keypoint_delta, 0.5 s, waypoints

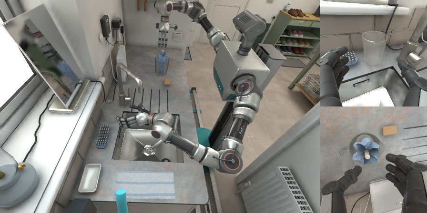R 58 517 1162, -1 99 -16, -5 -16 -99, 49, tips 0 -34 145, 23 33 146, 0 33 146, -23 33 146. L -138 673 587, -89 26 38, 40 0 92, 102, tips 0 61 145, 23 -59 146, 0 -59 146, -23 -60 146. Base. Camera 780, 5 71 70, 100 -7 0

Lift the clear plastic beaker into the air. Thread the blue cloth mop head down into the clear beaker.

R505529506499498490500500508t500505500i500497500m500497500r500497500 L451518517506500503501500515t500499500i500500500m500500500r500501500
